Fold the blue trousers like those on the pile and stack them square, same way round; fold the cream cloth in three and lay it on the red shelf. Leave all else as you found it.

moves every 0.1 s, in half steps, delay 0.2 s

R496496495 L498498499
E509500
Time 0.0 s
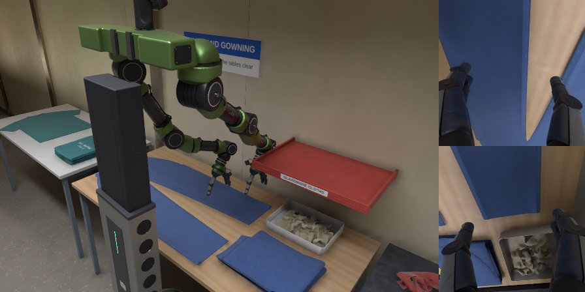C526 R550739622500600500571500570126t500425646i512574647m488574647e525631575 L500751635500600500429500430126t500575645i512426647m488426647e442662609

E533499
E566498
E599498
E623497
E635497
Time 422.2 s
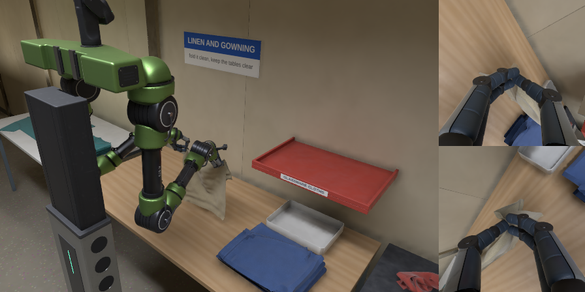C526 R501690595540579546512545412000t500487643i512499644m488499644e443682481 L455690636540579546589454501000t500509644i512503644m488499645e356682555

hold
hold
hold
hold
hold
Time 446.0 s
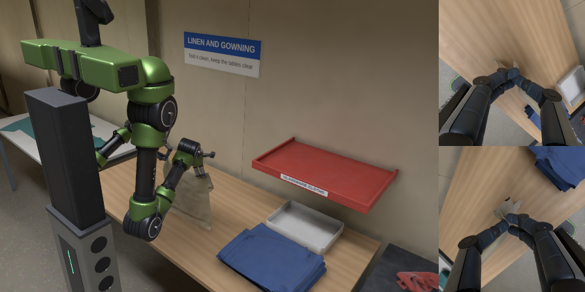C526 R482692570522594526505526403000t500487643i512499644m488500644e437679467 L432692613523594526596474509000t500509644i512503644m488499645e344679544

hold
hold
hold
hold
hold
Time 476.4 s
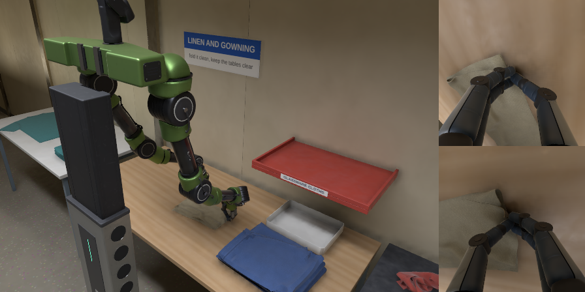C526 R514775602501597525576516437000t500495647i512504648m488505647e476680523 L469775651476596488587527542000t500506647i512497648m488497648e409673603

R497502500t500527482i500477487m500479488 L497500500t500471482i500523487m500524487
Rt500528481i500476486m500478487
Rt500526482m500479488 L499502498t500475483
Rt500523485i500479488m500482490 Lt500479485i500519489
R500500500t500518490i500484492m500487493
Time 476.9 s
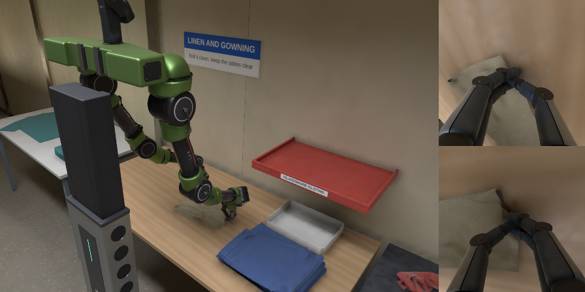C526 R514775603500597525576516437000t500500644i512501647m488501646e477680523 L468776651476596488586527542000t500499643i512502645m488502645e409673603

Rt500512494i500489495m500491496
hold
Rm500491496
Rt500515492i500486493m500489495
Rt500518489i500484491m500487493
Rt500520488i500482490m500485492
Rt500523485i500480488m500483490
Rt500517490i500485492m500488493
R497500500t500512494i500489495m500491496
hold
R497498500m500491496 L497498500
R499494498t500515492i500486493m500489495 L497494500
R499490498t500518489i500484491m500487493 L499490498
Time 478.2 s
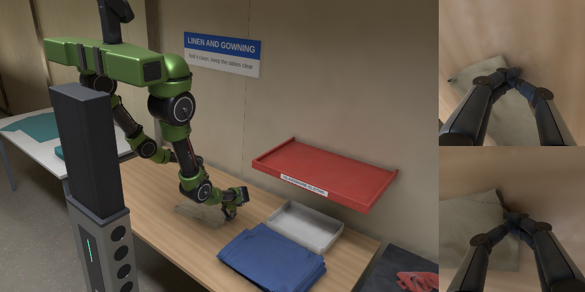C526 R514775603500597525576516437000t500499645i512501647m488502646e477679523 L468776651476596488586527542000t500499643i512502645m488502645e409673604

R499486498t500512493i500488494m500491495 L499486498
R499484498 L499482498
R497482497t500512494 L497482497
R499480498 L497482497
R499480498t500514493i500488494m500489495 L497482497
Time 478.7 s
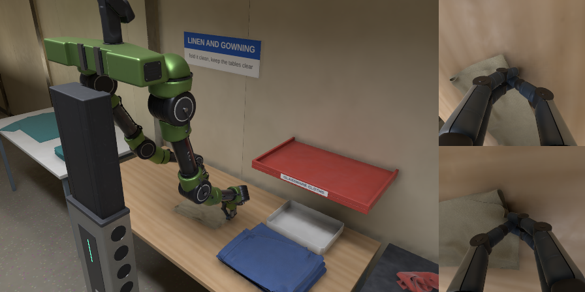C526 R514773603500597525576516437000t500499645i512501647m488502646e475680522 L468774651476596488586527542000t500499643i512502645m488503645e407674602

R500482500t500516491i500486493m500487494 L500482500t500507503i500494502m500493502
R499486498t500519489i500483491m500485493 L500484500
R499488498t500521487i500481490m500483491 L499488498t500505502m500494501
R499492498t500495501i500503500m500502501 L499490498t500505502i500496501
R497494500 Li500496501m500496501
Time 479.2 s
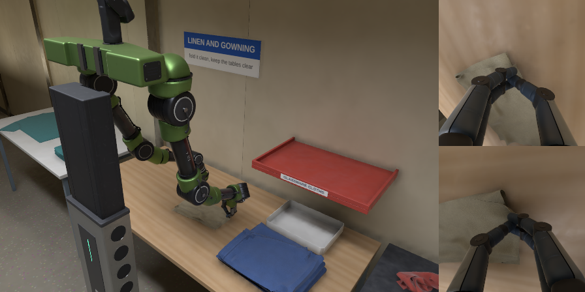C526 R514770603500597525576516437000t500500645i512501647m488502646e474680520 L468770651476596488586527542000t500501644i512499646m488499646e406675601

Rm500502500 Lt500506501
Ri500502500 Li500496501m500496501
R499498498t500498500
Rt500499500i500501500 Lt500504501i500497501m500497501
Li500497501m500497501
Lt500504501
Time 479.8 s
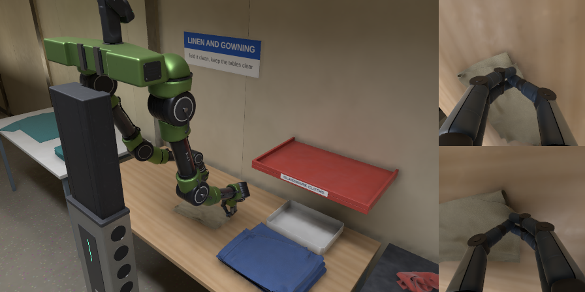C526 R514769603500597525576516437000t500496644i512503646m488503646e474680520 L468770651476596488586527542000t500501642i512499645m488499645e406675601

Rt500499500 Li500496501m500496501
Ri500501500
Lt500505501
Li500495502m500495502
Ri500500499m500500499
Rm500500499 Lt500505502m500494502
Rt500500499 Lt500506502i500494502
hold
R499496498500502500500t500498501i500502501m500502501 L496496498t500508502i500492503m500492503
R495492497498508501500t500489502i500511502m500510502 L493492495502500499500t500516503i500484504m500483504
R492486494498514504500t500479502i500519502m500520502 L491488492502500496500t500527503i500476503m500476503
R487482490497522505500t500477501i500521501m500522501 L488484486505500493500t500524502i500477501m500477501
R484478487497528505500t500485500i500515500m500515500 L483480480507500489500t500514501i500485500m500485500
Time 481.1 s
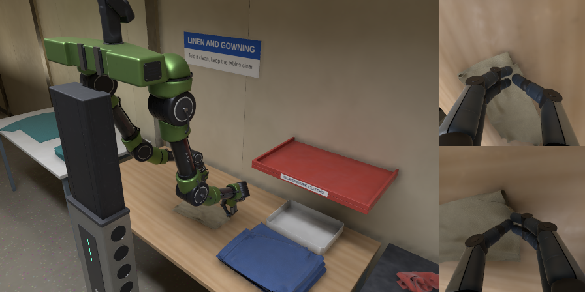C526 R513768602500597524573516434008t500487645i512512647m488512647e473681519 L468769651476596488587526542015t500517644i512485648m488485648e404676599

R479476484495534507500 L478478474507502489500t500505500i500493499m500493499
R477478483495538507500 L474480470507502486500t500500501i500499499m500499499
R474482482494540508500 L470482468507502486500t500499500
R473486481494540508500 L467488465507502486500t500498500i500501500m500501500
R473490481494540508500t500501500i500499499m500499499 L467492465507502486500i500501500m500501500
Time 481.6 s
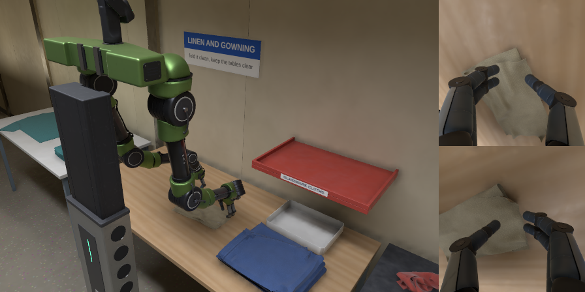C526 R509764599501598520555517418037t500472645i512527647m488527647e466682512 L464765646485599493589517543041t500530645i512472647m488472647e393680590

R472496479495542507500 L468496462507502486500
R470500481494542505500m500499500 L466500460507502486500i500501500m500501500
R470504481494542505500 L465502459507502486500t500499501
R470506481494540505500 L461506457505502488500m500501500
R469508479494540505500 L460508456505502488500t500498500i500501499
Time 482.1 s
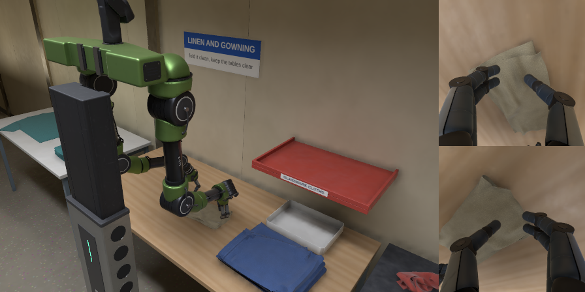C526 R504763595501599515527514405036t500473645i512525646m488526646e459683504 L457764638494600498591506542039t500529645i512473647m488473647e380683580

R466512479494540505500 L457510453505502488500m500501500
R468514480495540504500 L457512450507502486500t500499500i500501500
R468516480495536504500 L459512451505502488500
R473514484497530503500 L464512457504502489500
R477510485497524503500 L470510468504502492500
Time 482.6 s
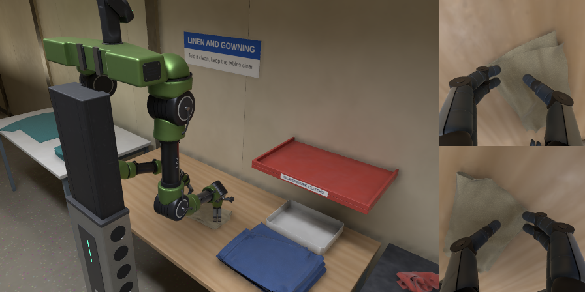C526 R497766591501599511499511401035t500473645i512525646m488526647e456682498 L449766629503600502591496541036t500527646i512474647m488474647e367682570

R484508490498516501500 L478508477
R490504495498510501500
L495502494500500497500
hold
hold
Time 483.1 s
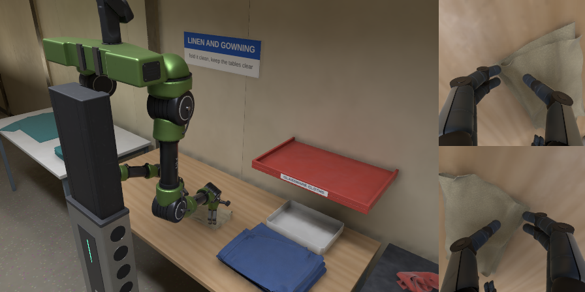C526 R494768589501600509487509401035t500473645i512526646m488526647e455682495 L445768624507600504591492540036t500527646i512474647m488474647e362681566

hold
R499502498 L500502497
R497506497 L500504497
R497510497 L502508496
R497514497499500498500 L502512496
R497518497 L502518496
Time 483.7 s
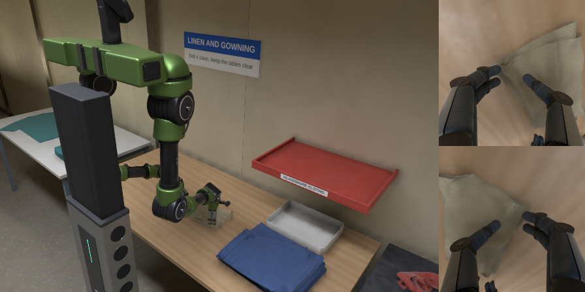C526 R494769589501600509486509401035t500473645i512525646m488526647e455682496 L445769624508600503591491540036t500527646i512474647m488474647e362681566

R497520497 L502520496500502503500
R497520497 L502518496
R497518497 L502516496
R497516497 L502514496500500500500
R497512497 L502510496
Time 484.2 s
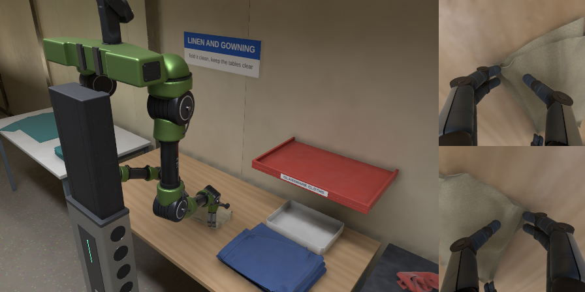C526 R494773589501600508486508401035t500473645i512526646m488526647e456682497 L446772624507600503592493539036t500527646i512474647m488474647e364682567

L500506497
hold
hold
hold
hold
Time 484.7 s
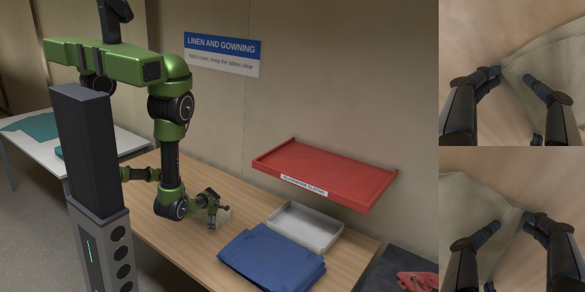C526 R494775589501600508486508401035t500473645i512526646m488526647e456682497 L446774623507600503592493539036t500527646i512474647m488474647e364682568

hold
R499500498 L499500498
R499502498 L499504498
R500504500 L499506498
R500506500 L499506498
R500508500 L499506498
R499508498 L500506497
L500508497
Ri500501501m500501500
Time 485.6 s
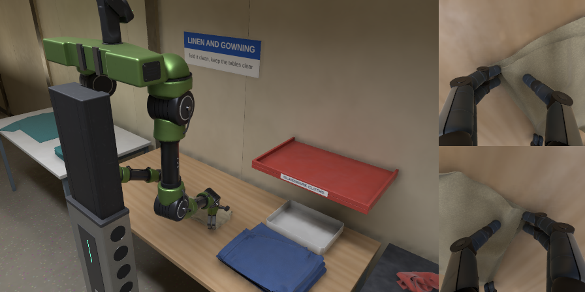C526 R494775589501600508486508401035t500473645i512525646m488525646e457682498 L446775623507600503592493539036t500527646i512474647m488474647e365682568

R498504501 L500506500
L500504500
R498504501500500500500i500502502
Rm500501501
R499506498m500501501
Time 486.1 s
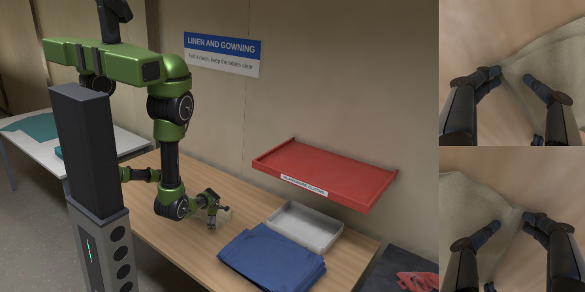C526 R494776589502600508486508401035t500473645i512525646m488525646e457682498 L446775623506600503592493539035t500527646i512475647m488474646e365682568

R499506498
Ri500502502 Li500499500
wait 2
R497506500498498501500t500505500i500496501m500495500 L502504499500500500500t500495500i500504500m500505500
R497506503496498501500i500495500 L502504499498500504500
Ri500495500m500494500 L504504499t500495500i500504500
R497504505498500501500t500505500i500495500m500495500 Lt500495500i500504501m500504501
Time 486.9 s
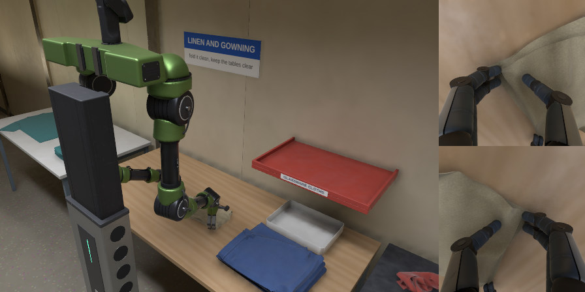C526 R493775589502600506487506401029t500476645i512523646m488523647e457683498 L446776623506600503592494539029t500524646i512477646m488477646e365682569

Ri500496500m500495500 L504504499t500495500i500504501m500504501
R497502505503500500500t500504500i500496500m500495500 L503504497500500497500t500495500i500504500m500504500
R495504504506500500500t500505500i500496501m500495500 L503504497502500496500t500495500i500505500m500505500
R495504504507500499500m500495500 L503504497502500493500t500495500i500505500m500505500
R497504503507500499500t500505500i500496501m500495500 L503504497504500492500t500494499i500504500
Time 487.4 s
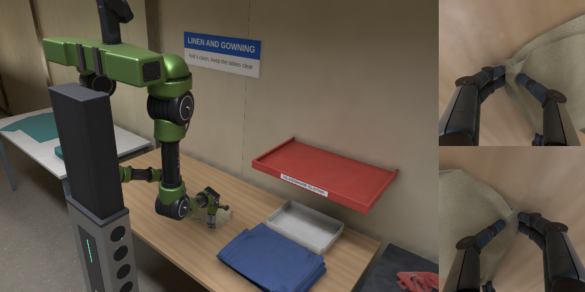C526 R493776590501600506487506401017t500482645i512516646m488516647e457683499 L447776623505600502592494539017t500517646i512482646m488483646e366682569

R497504503509500498500t500505500i500496501m500495500 L503504497504500492500t500494499i500504500m500504500
R497504503510500499500t500505500i500496500m500495500 L503504497505500490500t500495500i500504500m500504500
R495506504510500499500t500505500i500496500m500495500 L503504497505500490500t500496500i500504500m500504500
R495506504510500499500t500505500i500496501m500495500 L503504497505500490500t500496500i500504500m500504500
R497504503509500498500t500506500m500495500 L503506497504500492500t500494500i500504501m500504501
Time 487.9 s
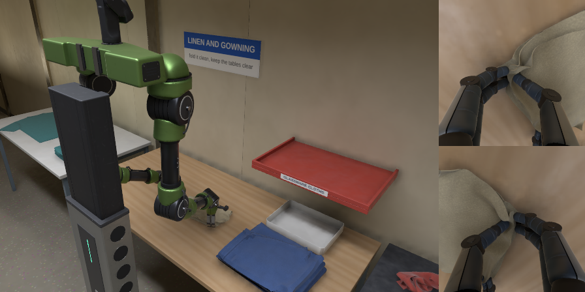C526 R492776591502599512487512402004t500488646i512510646m488510647e457682498 L448776623511599505591488539005t500510646i512488646m488489646e364682568

R497504503t500506500i500496501m500495500 Li500504500m500504500
Rt500506499i500495500m500494499 L502506499t500499499i500505500m500505500
R498506501501500502500t500505499i500495500m500493499 Li500506500m500500499
Rt500503499m500495499
Rt500514494i500491496m500490496 L500504500i500506500m500499500
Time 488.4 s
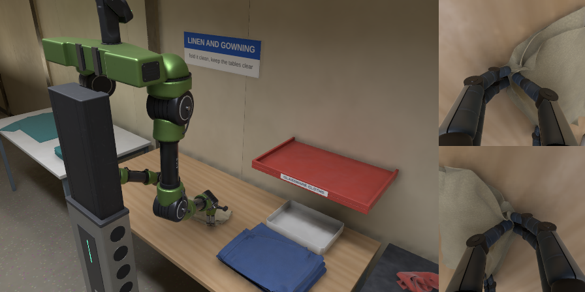C526 R492775591503599516487516402000t500492647i512506647m488506648e456682497 L448775622515599507591484539002t500510647i512492647m488491647e364681567

Rt500524486i500483491m500482490 L500504500i500506499
Rt500531480i500477487m500476486 Lt500494497i500504498m500502499
R499504498 L500506500t500483492i500512494m500511496
Lt500474485i500519489m500518491
R499504498i500478488 Lt500471483i500522488m500521490
Li500521488
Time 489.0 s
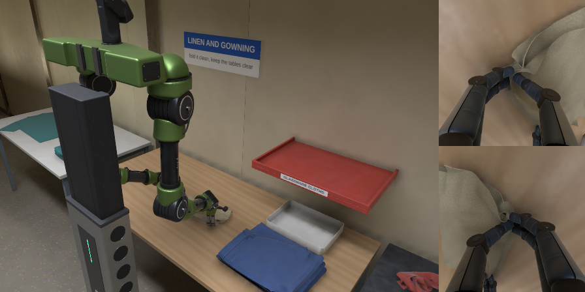C526 R492776591502599516487516402000t500494646i512504647m488505647e456682497 L449776622515599507591484539000t500509645i512496646m488492646e364682567

L499504498
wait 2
R500498500 L499498498
R500490500500500497500 L500490500502500499500
R500478500 L501478502502502499500
R501468502502498496500 L503466503
R501458502502498496500 L503458503504502499500t500475484
R501452502502498496500 L504452505504502499500m500517491
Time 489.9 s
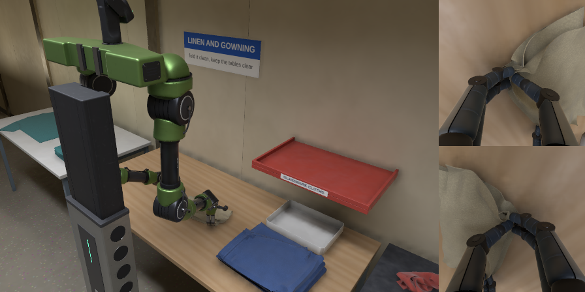C526 R492774592503599516487517402000t500494646i512504647m488505647e455682495 L449774623515599507591483538000t500507645i512496646m488494645e362681567

R503450503 L505450506504504499500
R504450505502498496500 L508450509
R505450506502500496500 L508450509504504499500
R505450506502500493500 L509452511504504499500
R508452509 L509452511507504499500
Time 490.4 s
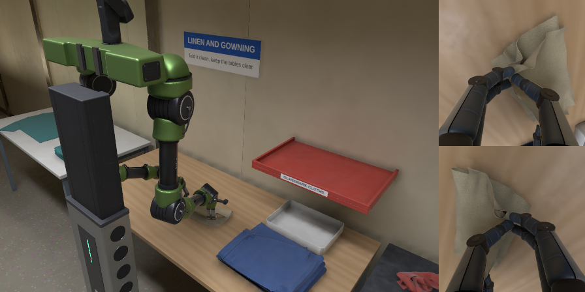C526 R493764592506598518489518402000t500494646i512504647m488505647e454682492 L450764624516598509592482536000t500507644i512496646m488494645e360681565

R508452509502500493500 L510452512507504499500
R509452511 L512452514
R509452511503500495500 L513452515504502499500
R510452512503500495500 L513452515506502498500
R512452511503500495500 L513452515506504498500
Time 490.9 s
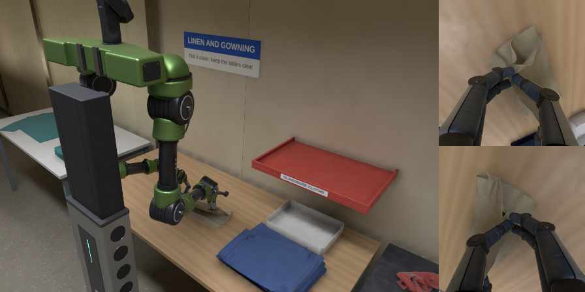C526 R495754595510598519490520403000t500494646i512504647m488505647e454681490 L452754627517598513592480533000t500507644i512496646m488494645e360681564

R511452509502500493500 L512452514507504499500
R508452509502502493500 L510452512507504499500
R505450506 L509450511
R504450505503502495500 L508450509506502498500
R504450505503500495500 L508450509506502498500
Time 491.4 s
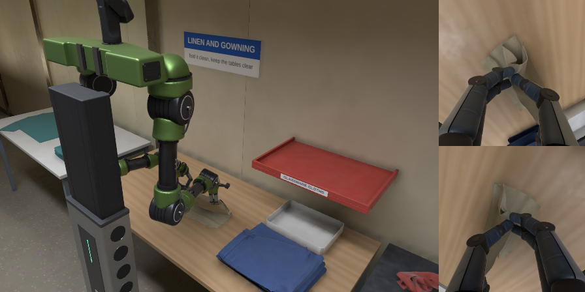C526 R497744597514597520490522403000t500494646i512504647m488505647e454681490 L455744630518597517593477529000t500507644i512496646m488494645e360681565

R504450505503500495500 L506450508507502499500
R503448503502500496500 L506448508506502500500
R503450503502500496500 L505448506506502500500
R501452502502500496500 L505452506504502499500
R501458502502500496500 L504456505504502499500
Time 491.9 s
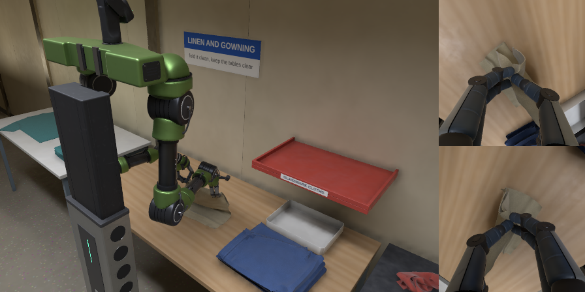C526 R498734598517596522490524403000t500494646i512504647m488504647e453681489 L457734633519596520593475527000t500507644i512496646m488494645e360681565

R500464500502500496500 L503464503504502499500
R499472498502500496500 L501472502
R499482498 L500482500
hold
hold
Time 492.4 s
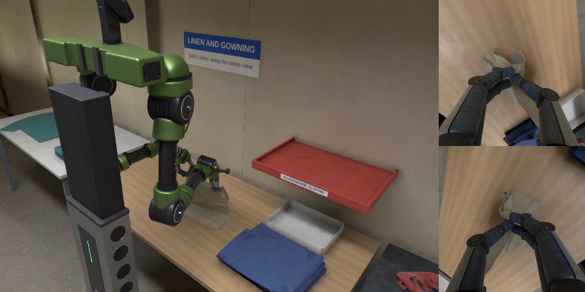C526 R499726599520595523491525404000t500494646i512504647m488504647e453681489 L458726634520595523593474525000t500507644i512496646m488494645e361681565

hold
L499500498
hold
hold
R503500503 L501500502
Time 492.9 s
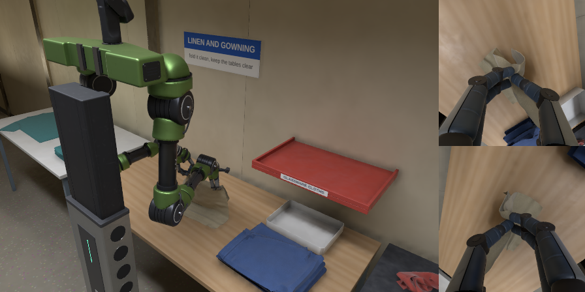C526 R499725599520595524491526404000t500494646i512504647m488504647e453681489 L458725634520595523593474525000t500507644i512496646m488494645e361681565

R506502510 L502502506502498499500
R511504519500498500500 L506504513
R515506527 L508506519502496499500
R517506533502496499500 L512506524502496499500
R520508536502496499500 L512508527502494499500
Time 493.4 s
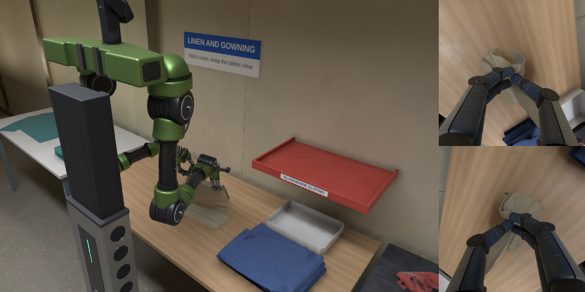C526 R500726601520595524492526404000t500494646i512504647m488504647e454682492 L458726635520595524593474526000t500507644i512496646m488494645e362681566

R522508539502494499500 L512510527503494500500
R522508539502494499500 L513510528503494500500
R522508539502494499500 L516510528502494499500
R522510539502494499500 L516510528502494499500
R522510539503494500500 L515510530502494499500
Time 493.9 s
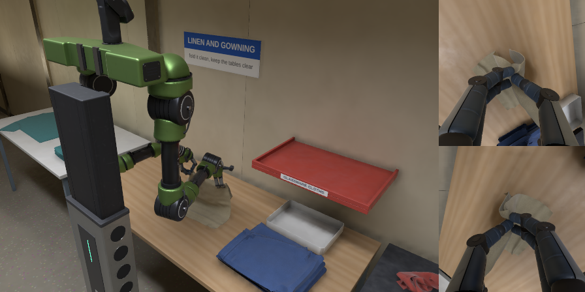C526 R505728609520595525495526404000t500494646i512504647m488504647e458683500 L461728641520595526592473529000t500507644i512496646m488494645e367682569

R524510540504494499500 L515510530503494497500
R522512539 L516512531503494497500
R522512539502494499500 L517512530503494497500
R522512539502494499500 L519514531503494500500
R524512537 L519514531503494500500
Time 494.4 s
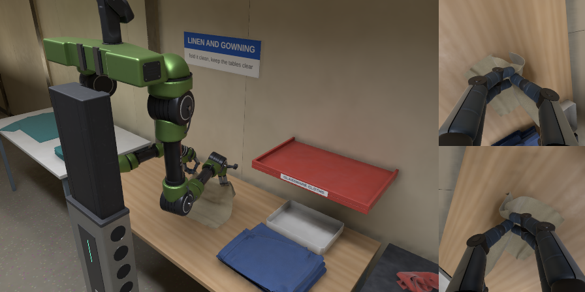C526 R510731617519594527499528404000t500494646i512504647m488504647e462683508 L465731648520594527590472533000t500506644i512496646m488494645e371683573

R524514537503496497500 L520514533502496499500
R523514536 L521512534
R523514536 L523514536503498497500
R523514536503500497500 L523514536
R523516536 L523516536
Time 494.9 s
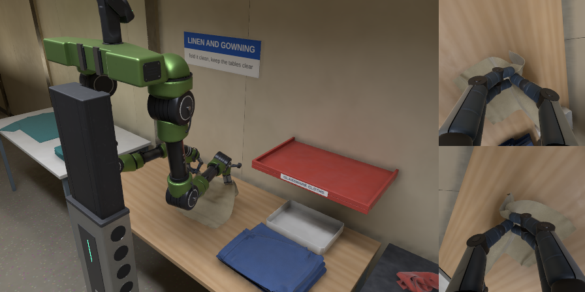C526 R515734626519594529502529404000t500494645i512504647m488504647e466682516 L470734655519594529589471535000t500506644i512496646m488494645e377683578

R523516536 L523516536502500499500
R521518534503500500500 L523518536503500497500
R522520532504500499500 L523520533
R520524530 L522524532
R521528527 L519528528
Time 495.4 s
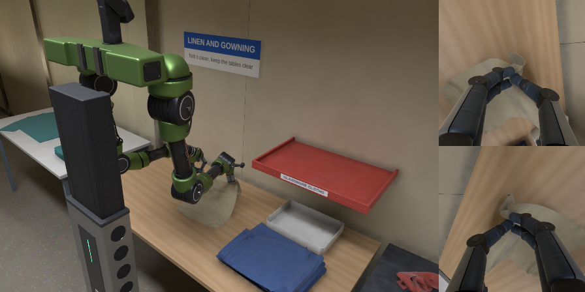C526 R520738633520593530503530405000t500494645i512504647m488504647e470680524 L475738663520593531588469535000t500506644i512496646m488494645e384682583

R518532527500500500500t500528482 L518532527
R515534524 L515536524
R511536519 L513534521498500501500
R509534513498500501500 L509534513
R506528508 L506528508
